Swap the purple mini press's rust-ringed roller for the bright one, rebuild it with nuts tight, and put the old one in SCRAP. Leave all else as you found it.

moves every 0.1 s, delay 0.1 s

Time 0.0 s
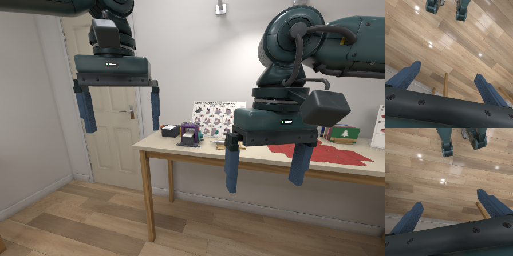C515 R533540303501600500401501484110e602500279 L468521317500600499401500484110e424487261 E491515

hold
R500498500 L500498500
R500492500e500492500 L500492500e500492500
R500484500e500483500 L500484500e500483500
R500477500e500478500 L500477500e501478500
R500474500e499478500 L500474500e502479500
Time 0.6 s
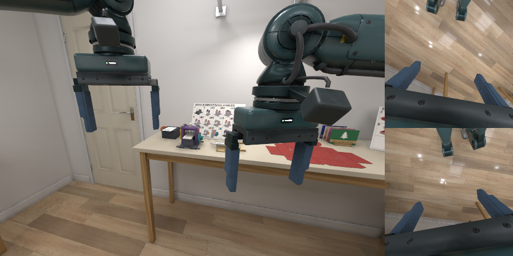C515 R533540303501600500401501484110e602501279 L468520318500600499401500484110e424488261 E491515

R500476500e499479500 L500476500e501479500
R500479500e500480500 L500479500e500480500
R500482500e500480500 L500481500e499480500
R500481500e500480500 L500481500e499480500
R500480500e500480500 L500480500e500480500
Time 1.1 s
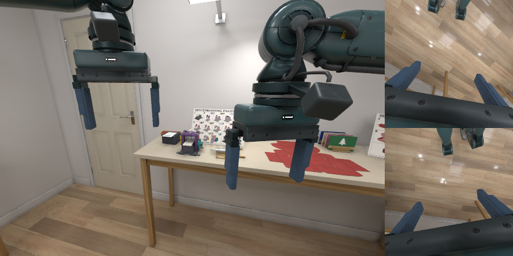C515 R533539303501600500401501484110e602500279 L468519317500600499401500484110e425488261 E491515

R500481500e500481500 L500482500e499481500
R500486500e501482501 L500487500e498481500
Re501490501 L500495500e498489500
hold
hold
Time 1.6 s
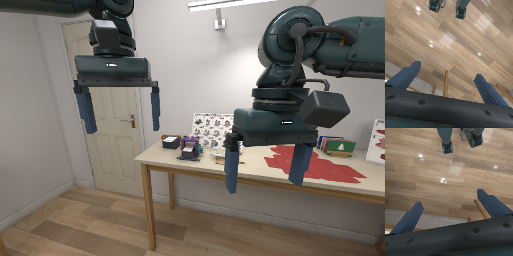C515 R533541303501600500401501484110e602500280 L468521317500600499401500484110e424487261 E491515

hold
hold
hold
B503501499
B509501497
B516502494
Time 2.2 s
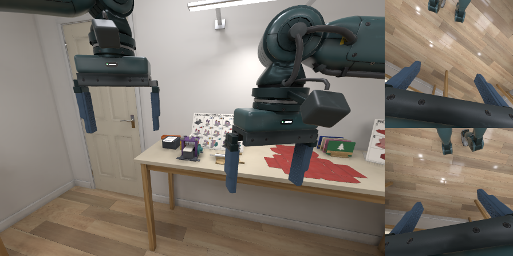C515 R533540303501600500401501484110e602500280 L468521317500600499401500484110e424487260 E491515

B522504492
B527505490
B533505488
B539506486
B544507484
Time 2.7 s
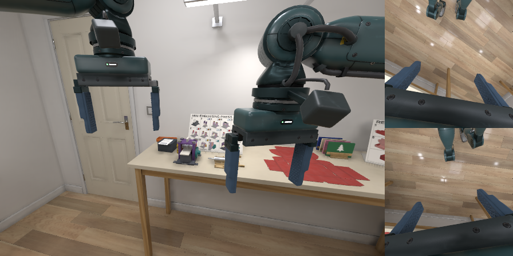C515 R533540303501600500401501484110e602500280 L468521317500600499401500484110e424487261 E491515

B548508483
B553508481
B558508479
B561509478
B563510477
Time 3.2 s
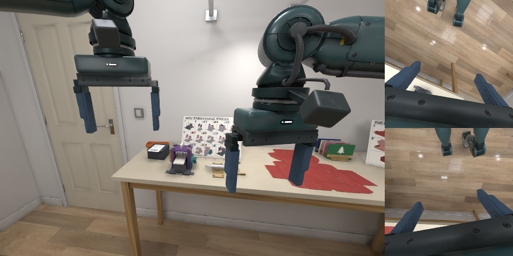C515 R533540303501600500401501484110e602500279 L468521317500600499401500484110e424487260 E491515

B566510476
B567510475
B570510475
B571510475
B571510474
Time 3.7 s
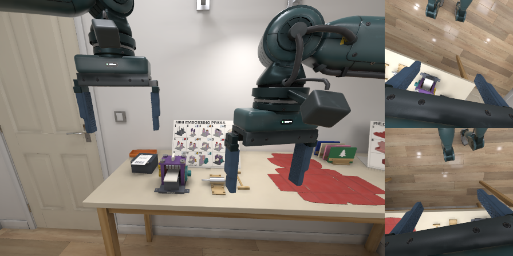C515 R533540303501600500401501484110e602500279 L468521317500600499401500484110e424487261 E491515

B570510474
B570511474
B569511475
B567510476
B565509477
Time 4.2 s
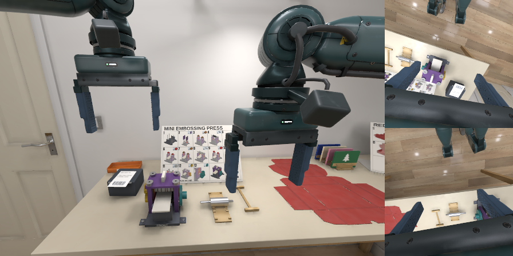C515 R533540303501600500401501484110e603500279 L468521317500600499401500484110e424487261 E491515

B561509478
B558509479
B553508481
B549508482
B545507483
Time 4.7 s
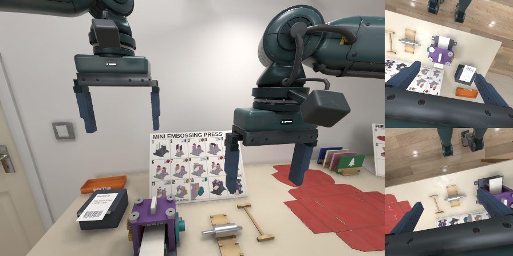C515 R533540303501600500401501484110e602500279 L468521317500600499401500484110e424487261 E491515

B539506486
B534505488
B528505490
B522504492
B516503494
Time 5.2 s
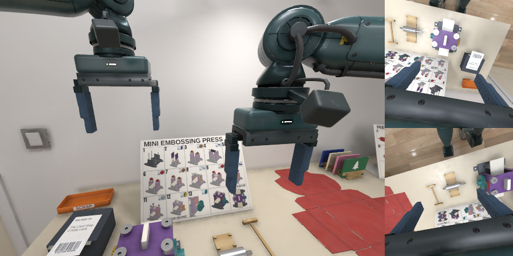C516 R533540303501600500401501484110e603500278 L468521317500600499401500484110e424487259 E491515

B510501496
hold
hold
hold
hold
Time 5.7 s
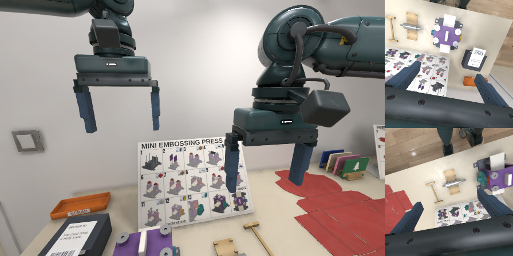C515 R533540303501600500401501484110e602500280 L468521317500600499401500484110e424487261 E491515

hold
E500502
E501518
E501545
E502568
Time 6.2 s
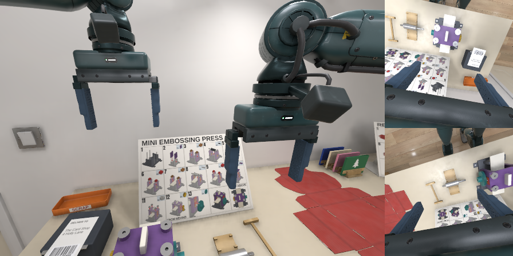C519 R533539303501600500401501484110e602498279 L468519317500600499401500484110e424485261 E492519

E502573
E502556
hold
hold
hold
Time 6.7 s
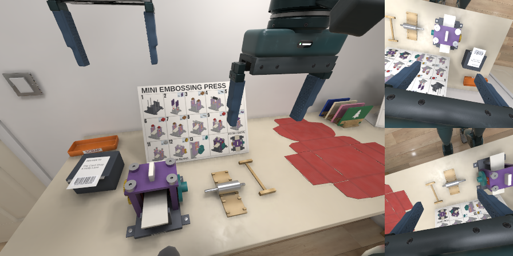C535 R533533303501600500401501485110e603492279 L469513319500600499401500485110e424479262 E492534

hold
hold
hold
L497513497502509500460
L493527494503519500460
L488542491505528500460e464512494
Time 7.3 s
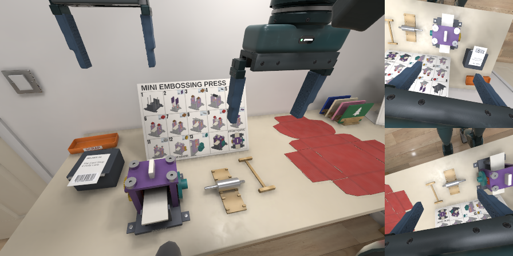C535 R533533304500600500401500485110e603492279 L468519318500600502400500499096e419481262 E492535

L486553489506536499460e457518493
L486558486506540498465e453526495
L486559486507541497500e454532497
L487559485506541496500e457537497
L487558484505540496500e461540496
